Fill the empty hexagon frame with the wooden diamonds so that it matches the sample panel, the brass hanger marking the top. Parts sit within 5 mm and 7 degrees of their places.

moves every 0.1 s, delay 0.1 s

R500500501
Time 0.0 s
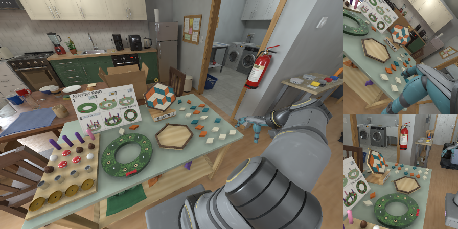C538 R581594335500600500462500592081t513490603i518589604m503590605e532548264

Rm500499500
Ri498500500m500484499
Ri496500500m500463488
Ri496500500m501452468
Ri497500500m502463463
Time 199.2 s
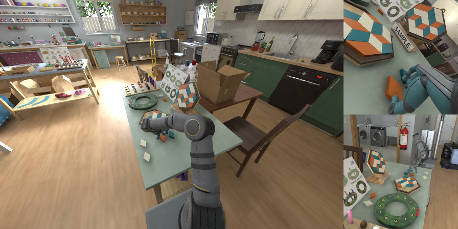C538 R482654381500600499572500569027t513512591i513567592m506537562e522571320

hold
hold
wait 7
R501502499
R502505498
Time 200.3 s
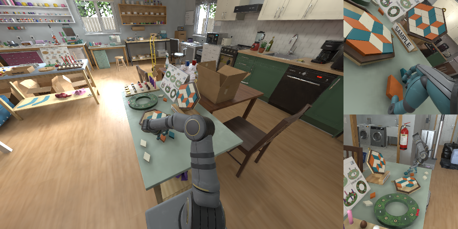C538 R482654381500600500572500569027t513512591i513567592m506537562e522571320

R502507498
R501507499e502504503
R500505500
hold
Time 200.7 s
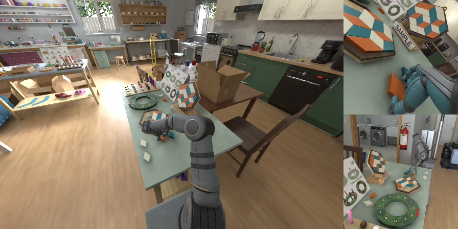C538 R482656380500600500572500569027t513512591i513567592m506537562e522571321

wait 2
Rt500503500i500497500
Rt501506500i501495500
Ri501495500
Ri501495500
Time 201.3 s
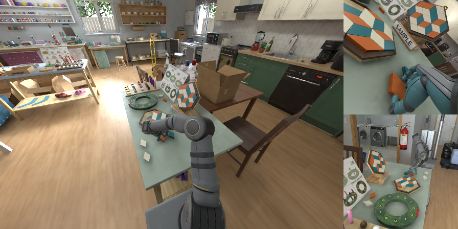C538 R482657380500600500572500569024t513514591i513564592m506537562e522572321

R501500500i500495500
Rt499498499i500498499
Rt499501499i500496498m500500498
Rm500500497
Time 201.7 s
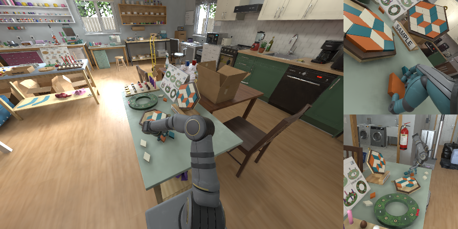C538 R482657380500600500572500569021t513515591i514561592m506537562e523572321

R500498500t501505499i501496499
R501490500m500500497
R500480500m500500497
R499467500501500500500t500504499
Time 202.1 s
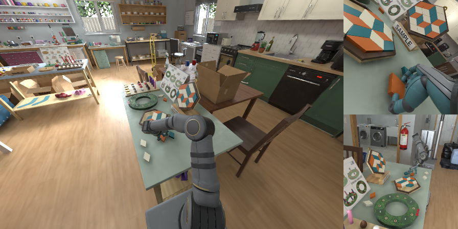C538 R482655380500600500572500569021t514515591i514561592m506537558e523572321

R497458499
R494457498m500500498e501486487
R491462496501500500500e500489490
R490473496501500500500
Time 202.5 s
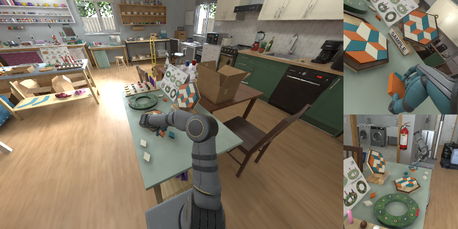C538 R481642380500600501572500569021t514516591i514561592m506537556e523567317

R492481497
R495489499
hold
hold
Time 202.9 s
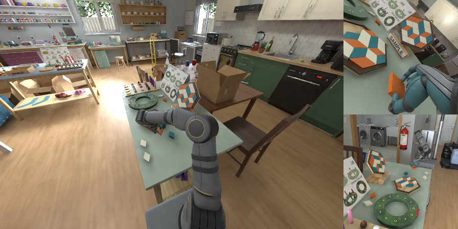C538 R478636379500600502572499569021t514516591i514561592m506537555e522565315

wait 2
B499504495
B497511486
B495519475
B494527465
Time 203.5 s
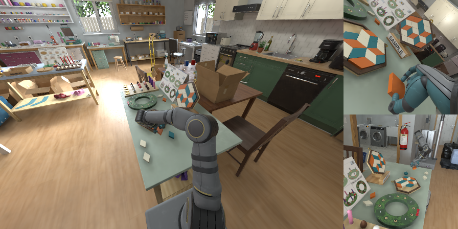C538 R478636378500600502572499569021t514516591i514561592m506537555e521565314

B492535455
B491543445
B490549437
B490554430
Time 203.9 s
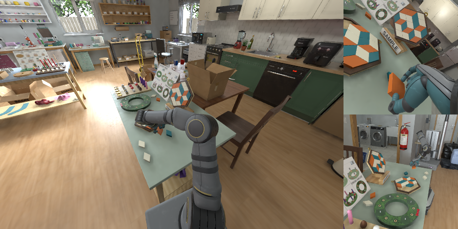C538 R478636379500600502572499569021t514516591i514561592m506537555e522565315

B489559424
B488563418
B488566415
B488567413
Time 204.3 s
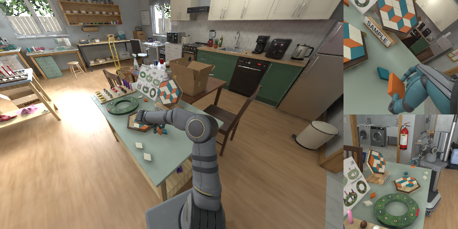C538 R478636379500600502572499569021t514516591i514561592m506537555e522565315

B488568412
B488568412
B488567414
B489564417
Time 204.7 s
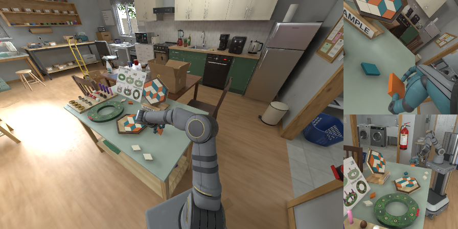C538 R478636379500600502572499569021t514516591i514561592m506537555e522565315

B489561421
B490556427
B490551435
B491544443
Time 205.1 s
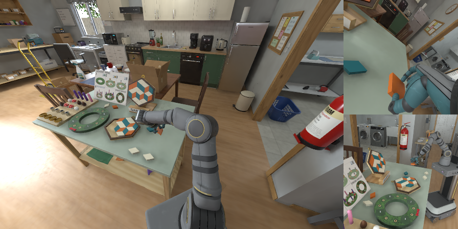C538 R478636379500600502572499569021t514516591i514561592m506537555e522565315

B492537451
B494529461
B495522471
B497514482
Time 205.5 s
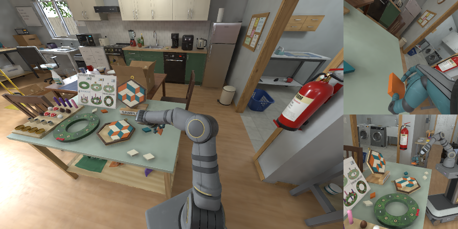C538 R478636379500600502572499569021t514516591i514561592m506537555e523565315

hold
B500505497
B502510495
B504519490
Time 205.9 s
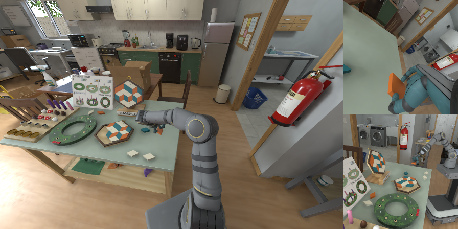C538 R478636379500600502572499569021t514516591i514561592m506537555e522565315

B507527485
B509535481
B510542477
B512549474
